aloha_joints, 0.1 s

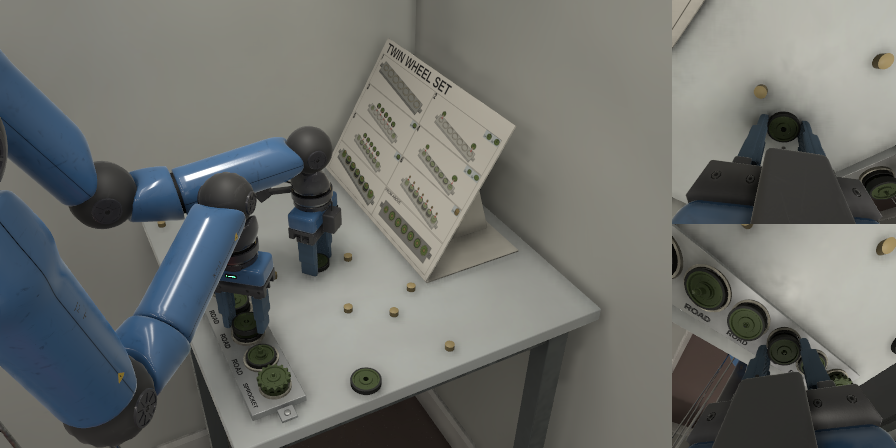R joints -43 8 97 0 -105 -2, 375 58 843, 0 0 -100, 71 -71 0, 44. L joints -6 20 75 0 -95 -48, 554 163 813, 0 0 -100, -82 -58 0, 44. Torso joints 711. Base. Camera 131 -712 1596, 38 71 -59, 87 -49 -4
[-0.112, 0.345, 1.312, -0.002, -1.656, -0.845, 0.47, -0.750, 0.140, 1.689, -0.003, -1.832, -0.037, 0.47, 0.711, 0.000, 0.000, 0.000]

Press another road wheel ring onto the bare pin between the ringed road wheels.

[-0.111, 0.346, 1.308, -0.001, -1.653, -0.846, 0.36, -0.749, 0.139, 1.669, -0.003, -1.812, -0.037, 0.37, 0.711, 0.000, 0.000, 0.000]
